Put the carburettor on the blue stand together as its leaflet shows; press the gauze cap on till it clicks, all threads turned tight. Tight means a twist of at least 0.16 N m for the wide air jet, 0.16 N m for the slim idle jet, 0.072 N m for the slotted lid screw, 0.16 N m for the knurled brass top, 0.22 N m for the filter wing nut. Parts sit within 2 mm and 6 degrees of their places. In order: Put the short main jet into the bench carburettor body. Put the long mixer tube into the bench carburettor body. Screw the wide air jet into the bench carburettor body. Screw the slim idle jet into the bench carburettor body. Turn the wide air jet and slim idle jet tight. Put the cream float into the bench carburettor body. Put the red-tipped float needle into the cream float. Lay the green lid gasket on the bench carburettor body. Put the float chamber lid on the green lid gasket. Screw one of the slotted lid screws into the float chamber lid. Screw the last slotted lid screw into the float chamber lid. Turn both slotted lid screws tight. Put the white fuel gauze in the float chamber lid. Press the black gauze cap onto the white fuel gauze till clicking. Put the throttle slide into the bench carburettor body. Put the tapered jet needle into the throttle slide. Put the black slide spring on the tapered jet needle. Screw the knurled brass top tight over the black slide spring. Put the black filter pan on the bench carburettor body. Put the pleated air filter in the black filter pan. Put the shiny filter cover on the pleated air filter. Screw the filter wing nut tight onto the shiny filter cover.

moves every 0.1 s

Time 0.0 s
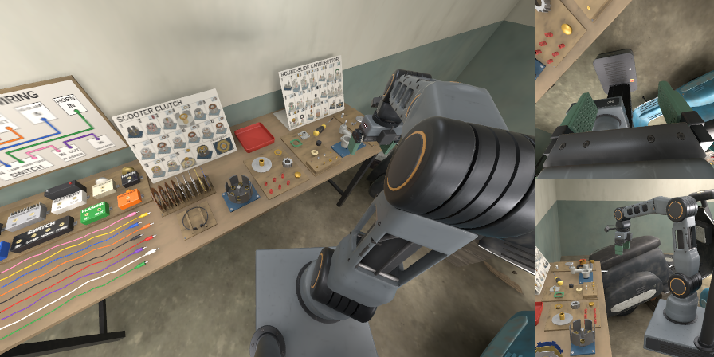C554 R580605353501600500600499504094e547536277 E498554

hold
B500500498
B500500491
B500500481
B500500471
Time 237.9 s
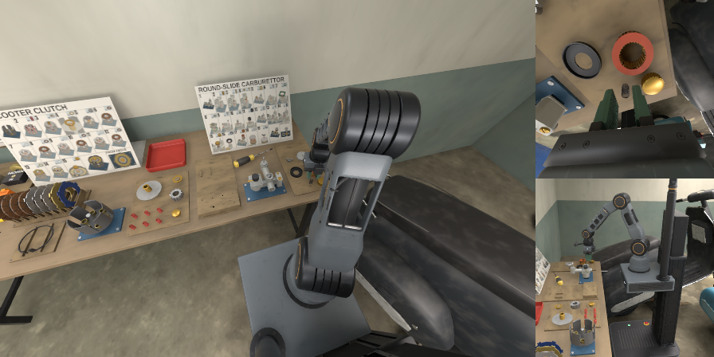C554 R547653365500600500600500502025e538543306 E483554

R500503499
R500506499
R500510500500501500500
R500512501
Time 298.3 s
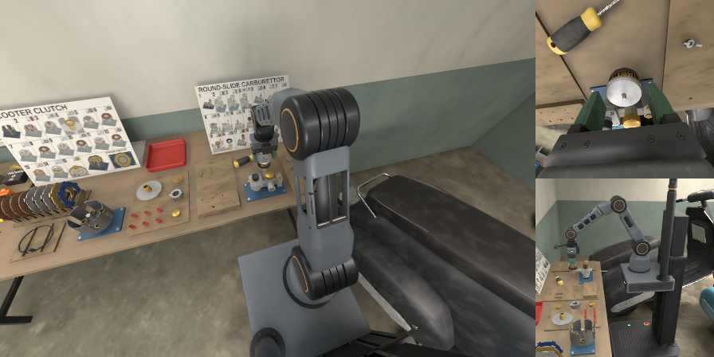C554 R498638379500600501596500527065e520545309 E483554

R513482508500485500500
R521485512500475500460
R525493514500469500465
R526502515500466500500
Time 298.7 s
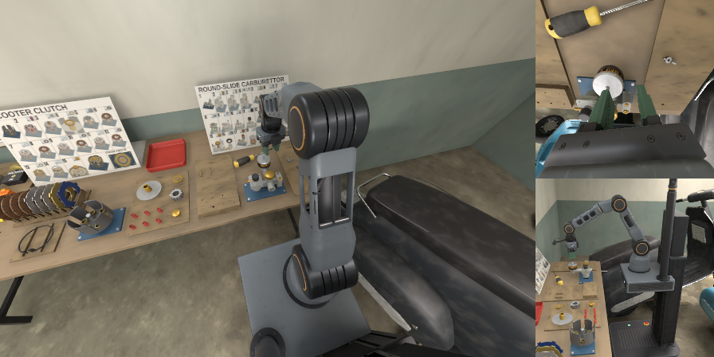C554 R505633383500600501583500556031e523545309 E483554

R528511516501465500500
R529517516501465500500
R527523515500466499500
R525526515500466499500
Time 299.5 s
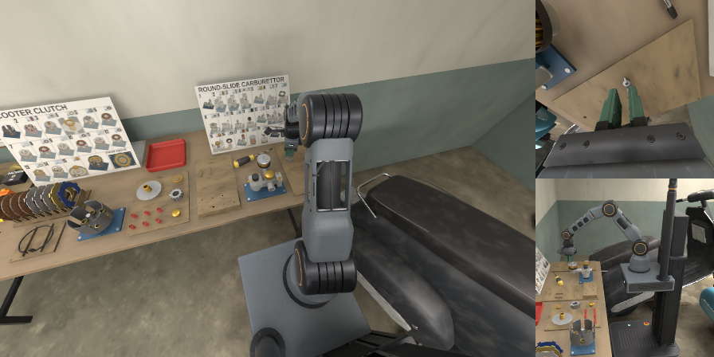C554 R526651395500600501505499600014e529554324 E483554

R503512501500497500500
R500507500
hold
hold
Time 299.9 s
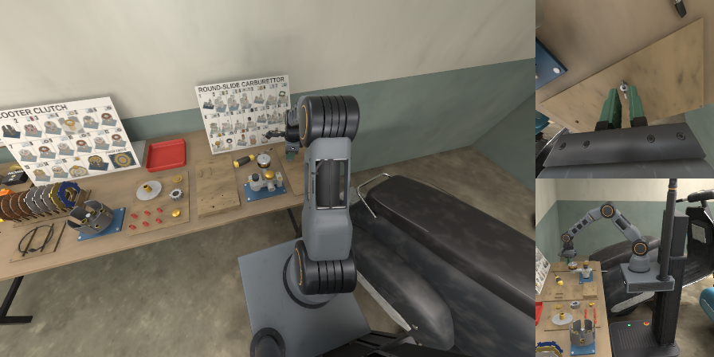C554 R526655395500600500503500600014e529556326 E483554

hold
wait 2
R500502499
R500506499
R500510499
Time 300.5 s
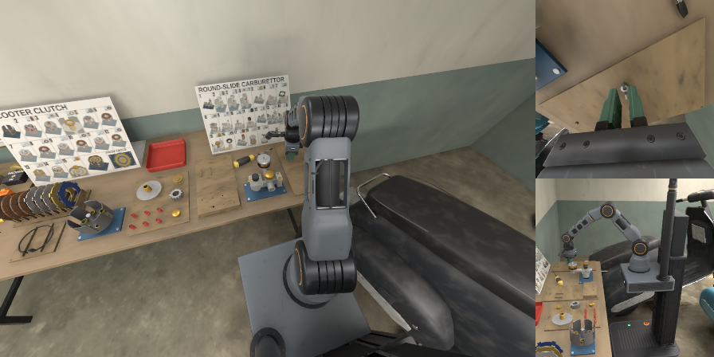C554 R526656395500600501503499600014e529556326 E483554

R500512500
R501510500
R501507500
hold
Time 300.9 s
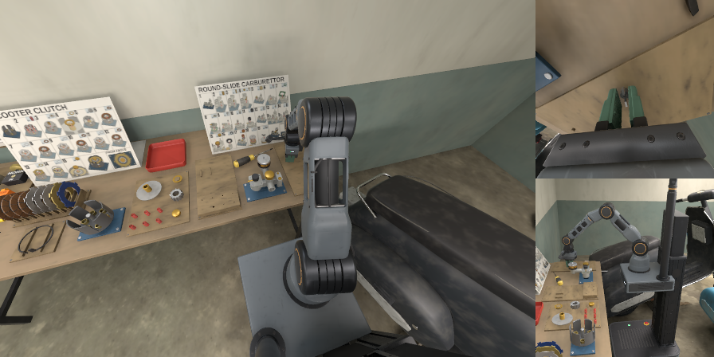C554 R527660395500600501503499600014e529558328 E483554

hold
R499500500501500500486
hold
hold
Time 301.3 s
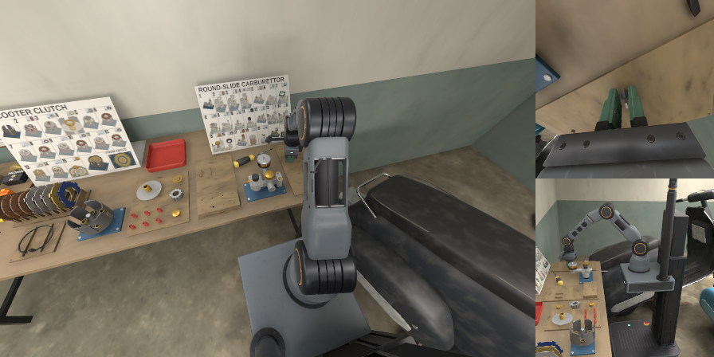C554 R526660395500600501503499600014e529558328 E483554

hold
hold
hold
hold
hold
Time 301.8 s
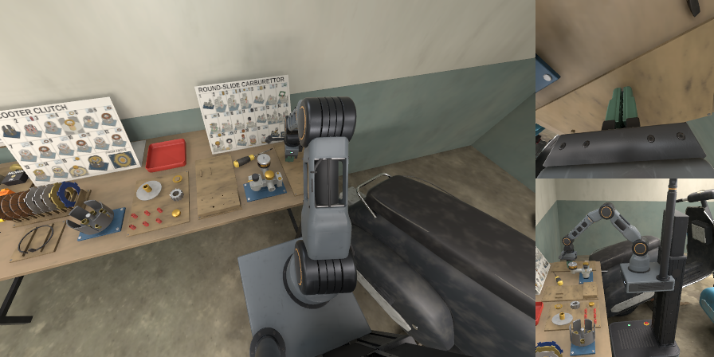C554 R526660395500600501503499600002e529558328 E483554

R500496500
R500491500
R499486499
R497480498499501500500
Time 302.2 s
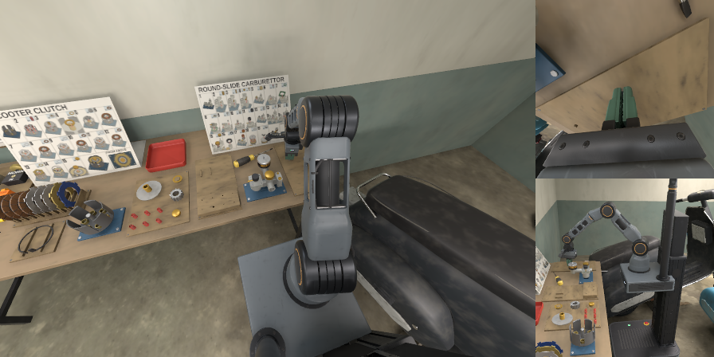C554 R526656395500600501503499600002e529556326 E483554

R489467494499505500500
R481454490500511500500
R474447485500515500500
R468450482499518500500
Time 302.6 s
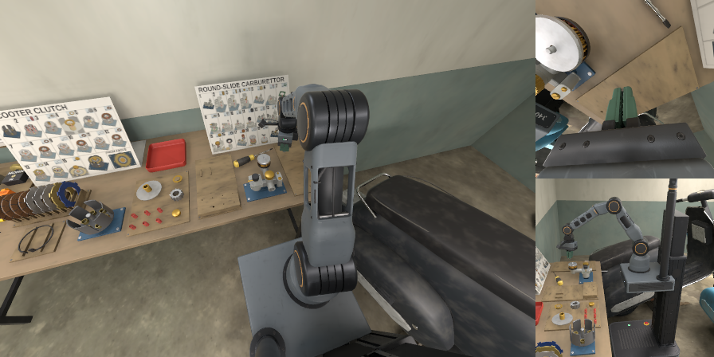C554 R517636390500600502520498598002e527549316 E483554

R458465477499524500500
R452484474499527501500
R458500477499523501500
R471508484499516501500
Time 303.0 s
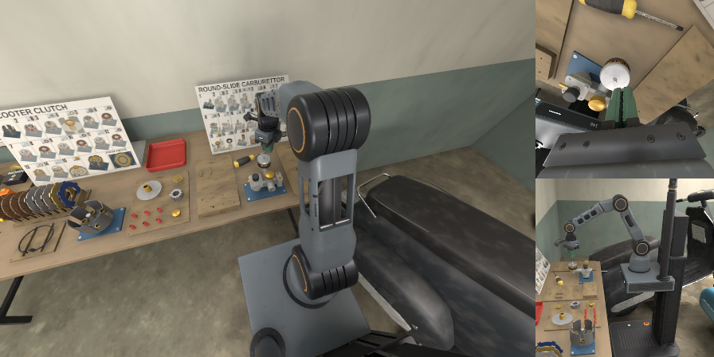C554 R500631380500600501552499585002e522544307 E483554

R485510492500509500500
R495509497500503500500
hold
hold
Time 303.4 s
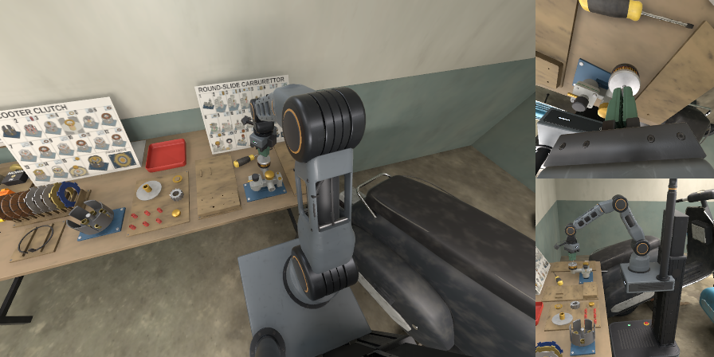C554 R497634379500600501556499583002e520544307 E483554

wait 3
R500501500
R500502500
R500503500
R500503500
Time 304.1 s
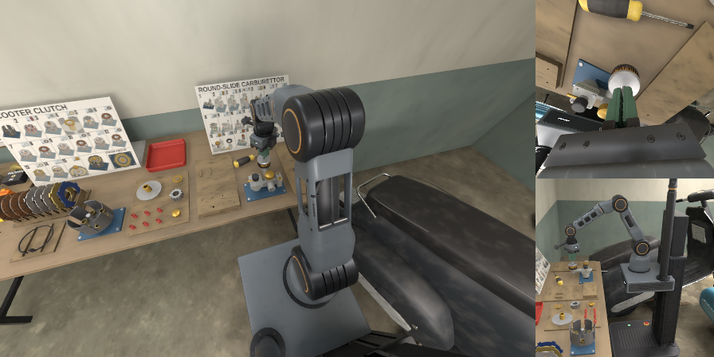C554 R497634379500600501556499583002e520544307 E483554

R500504500
R500504500
R500504500
R500504500
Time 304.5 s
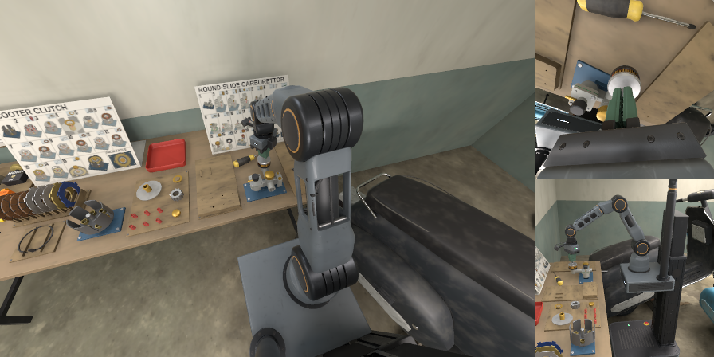C554 R497636379500600501556499583002e520545308 E483554

R500503500
R500503500
hold
R500500500
hold
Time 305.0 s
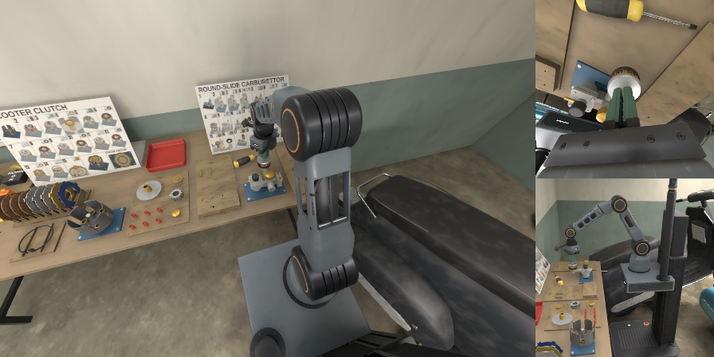C554 R497637379500600501556499583002e520545309 E483554

hold
hold
hold
hold
R500500500500500500530
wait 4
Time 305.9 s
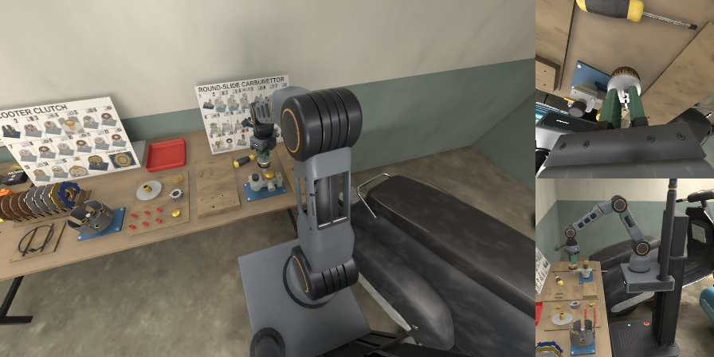C554 R497637379500600501556499583020e520545309 E483554

hold
hold
R496500507500499500500
R489500518500498500500
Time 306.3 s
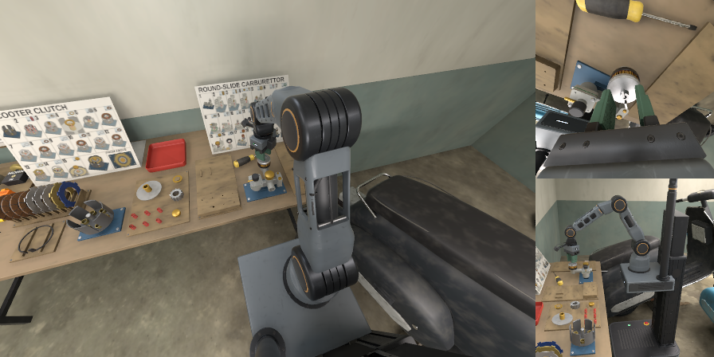C554 R497637380500600501556499583032e520545310 E483554

R488500523500498500500
R495500520500498500500
R506500513500498500500
R516500507500497500500
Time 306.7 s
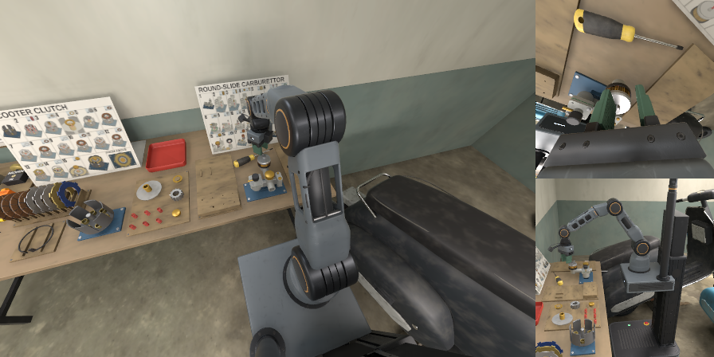C554 R494637388500600500553500585033e518549316 E483554

R524500498500497500500
R529500489501497500500
R528500483
R519499480500497500500
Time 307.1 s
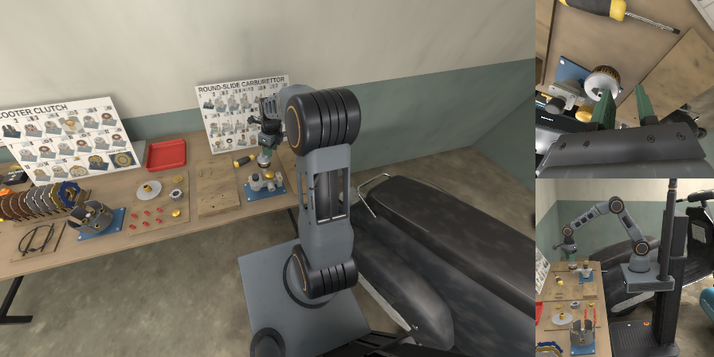C554 R505637384500600501550499587032e522546312 E483554

R505500482500497500500
R494500486500497500500
R484500492499497499500
R475500501499497499500
